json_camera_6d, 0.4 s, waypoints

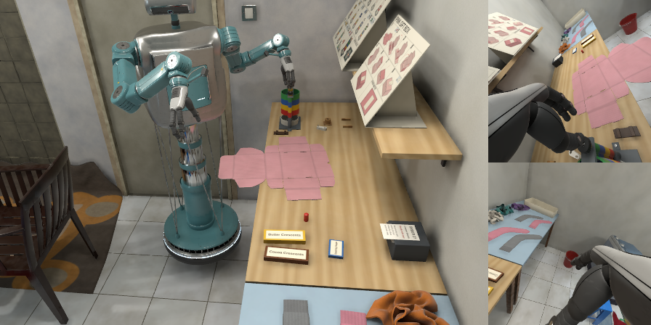R -184 -120 1308, 32 86 39, -36 49 -79, 96, tips 15 -17 120, 21 110 123, 4 111 122. L 224 -403 1991, 7 85 52, -34 -47 81, 32, tips 14 -23 124, 24 -71 126, 6 -70 125. Base. Camera 988, -5 -85 -53
{"right": {"position": [-0.184, -0.120, 1.308], "rotation": [0.877, -0.115, -0.466, -0.356, 0.494, -0.793], "gripper": 0.096, "thumb": [0.015, -0.017, 0.120], "index": [0.021, 0.110, 0.123], "middle": [0.004, 0.111, 0.122]}, "left": {"position": [0.224, -0.403, 1.991], "rotation": [-0.936, 0.233, -0.262, -0.345, -0.468, 0.813], "gripper": 0.032, "thumb": [0.014, -0.023, 0.124], "index": [0.024, -0.071, 0.126], "middle": [0.006, -0.070, 0.125]}, "base": [0.000, 0.000, 0.000]}

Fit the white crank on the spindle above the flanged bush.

{"right": {"position": [-0.184, -0.120, 1.308], "rotation": [0.877, -0.115, -0.466, -0.356, 0.495, -0.793], "gripper": 0.096, "thumb": [0.015, -0.017, 0.120], "index": [0.021, 0.111, 0.121], "middle": [0.004, 0.111, 0.122]}, "left": {"position": [0.195, -0.268, 1.896], "rotation": [-0.989, 0.107, -0.100, -0.140, -0.494, 0.858], "gripper": 0.032, "thumb": [0.014, -0.023, 0.124], "index": [0.024, -0.070, 0.126], "middle": [0.006, -0.070, 0.125]}, "base": [0.000, 0.000, 0.000]}
